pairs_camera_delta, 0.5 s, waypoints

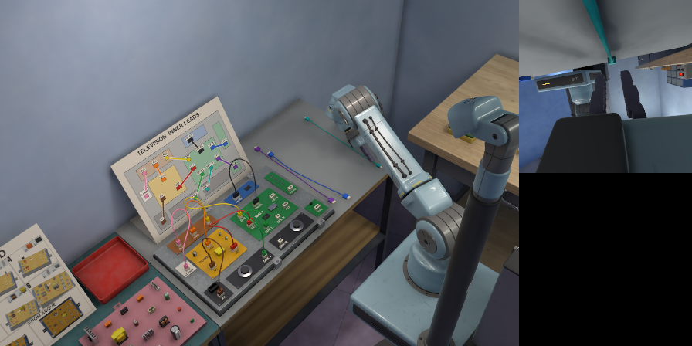R 376 -52 1850, 55 84 -1, 76 -50 42, 20. Base. Camera 1343, -7 -70 -71

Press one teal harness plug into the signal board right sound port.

position x=+14 y=+22 z=+9 rotation rx=-0.1 ry=+0.5 rz=-0.4
